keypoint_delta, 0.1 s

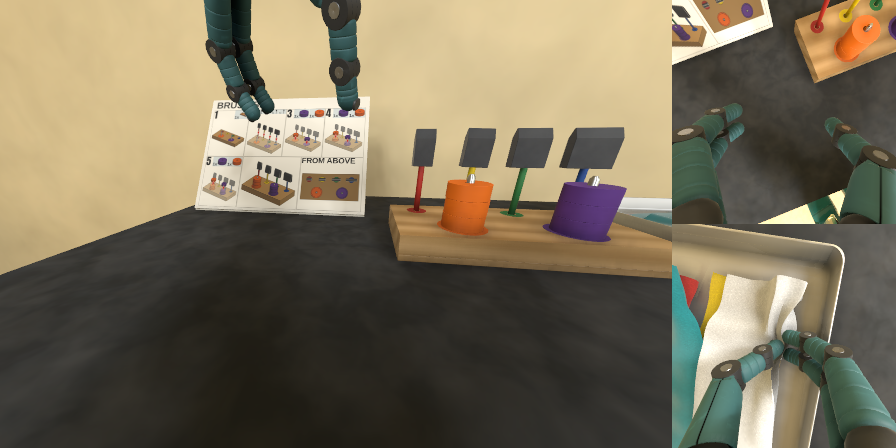R 733 129 247, 37 93 4, 8 1 -100, 0, tips 0 -9 145, 12 6 146, -12 6 147. L -38 -40 239, 21 91 36, 85 1 -53, 92, tips 0 55 145, 12 -54 147, -12 -54 147. Base. Head 0 20. Camera 159, 0 34 94, 100 0 0

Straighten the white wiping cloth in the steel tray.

R500495502498500517501501482t500492500i500510501m500510500 L500500500504500498496500502t500500500i500500500m500500500 B500500500
